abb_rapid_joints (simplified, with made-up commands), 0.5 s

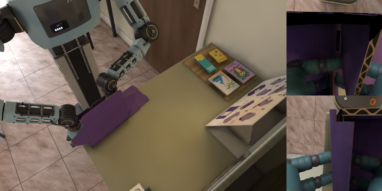R joints 74 47 -115 105 67 -58 -30, 389 -197 -4, 0 1 -100, -11 99 1, 5, tips 19 -8 106, 19 13 106, -19 14 106, -19 -7 105. L joints 38 18 -80 96 32 -86 -8, 374 12 -8, 15 3 -99, -12 99 1, 0, tips 19 18 108, 19 4 100, -19 -7 108, -19 7 107. Torso joints 772. Base. Camera 901 -170 938, -47 29 -83, 59 81 -5
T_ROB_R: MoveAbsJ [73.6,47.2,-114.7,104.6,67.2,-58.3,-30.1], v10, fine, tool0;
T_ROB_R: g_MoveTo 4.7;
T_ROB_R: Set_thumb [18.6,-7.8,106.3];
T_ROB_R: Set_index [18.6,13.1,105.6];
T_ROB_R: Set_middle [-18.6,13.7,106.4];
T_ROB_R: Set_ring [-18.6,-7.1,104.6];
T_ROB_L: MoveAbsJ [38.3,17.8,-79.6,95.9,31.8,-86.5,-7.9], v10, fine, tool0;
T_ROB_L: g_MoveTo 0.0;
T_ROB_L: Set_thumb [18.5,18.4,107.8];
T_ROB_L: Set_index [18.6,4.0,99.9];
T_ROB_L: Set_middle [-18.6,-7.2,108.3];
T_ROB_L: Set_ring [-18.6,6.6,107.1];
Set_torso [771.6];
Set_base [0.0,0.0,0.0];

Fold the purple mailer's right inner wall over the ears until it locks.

T_ROB_R: MoveAbsJ [71.7,45.2,-115.0,101.5,66.7,-56.8,-30.7], v30, fine, tool0;
T_ROB_R: g_MoveTo 9.8;
T_ROB_R: Set_thumb [18.6,-10.8,105.3];
T_ROB_R: Set_index [18.6,14.3,104.9];
T_ROB_R: Set_middle [-18.6,14.9,105.8];
T_ROB_R: Set_ring [-18.6,-10.1,103.6];
T_ROB_L: MoveAbsJ [37.9,17.7,-80.0,94.8,31.2,-85.1,-7.9], v10, fine, tool0;
T_ROB_L: g_MoveTo 0.2;
T_ROB_L: Set_thumb [18.6,16.4,108.7];
T_ROB_L: Set_index [18.6,7.8,97.1];
T_ROB_L: Set_middle [-18.6,1.0,103.0];
T_ROB_L: Set_ring [-18.6,-0.9,103.1];
Set_base [0.0,0.1,0.0];
